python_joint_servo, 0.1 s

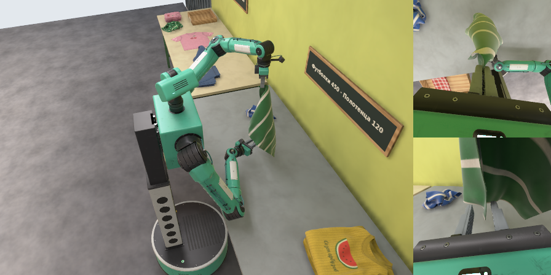R joints 25 16 -75 105 -50 -51 77, 520 111 967, 89 45 -10, 46 -89 0, 32. L joints 121 27 -88 91 118 -104 48, 538 89 1404, 1 0 -100, -34 -94 0, 2. Torso joints 760. Base. Camera -21 -1189 2297, 13 73 -68, 97 -23 -6
right.servo_j([0.431, 0.279, -1.305, 1.838, -0.866, -0.884, 1.351])
right.gripper.move(0.032)
left.servo_j([2.115, 0.469, -1.537, 1.585, 2.062, -1.824, 0.843])
left.gripper.move(0.002)
torso.move(0.760)
base.move(0.000, 0.000, 0.000)

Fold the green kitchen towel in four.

right.servo_j([0.433, 0.280, -1.304, 1.839, -0.864, -0.883, 1.350])
right.gripper.move(0.015)
left.servo_j([2.114, 0.468, -1.537, 1.584, 2.061, -1.824, 0.842])
left.gripper.move(0.000)
